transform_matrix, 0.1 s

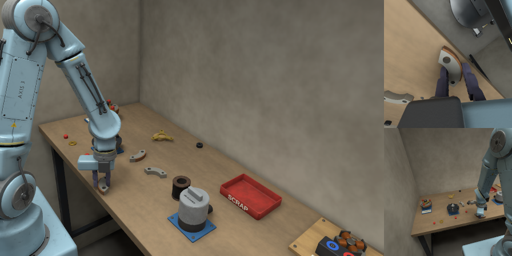R 331 11 21, -5 -6 -100, -84 55 1, 25. Camera -22 -714 633, 62 64 -46, 75 -66 9
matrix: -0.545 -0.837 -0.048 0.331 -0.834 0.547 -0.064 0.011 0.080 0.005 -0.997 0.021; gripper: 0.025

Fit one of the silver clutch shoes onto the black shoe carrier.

matrix: -0.508 -0.860 -0.045 0.332 -0.857 0.510 -0.066 0.013 0.080 0.005 -0.997 0.038; gripper: 0.000
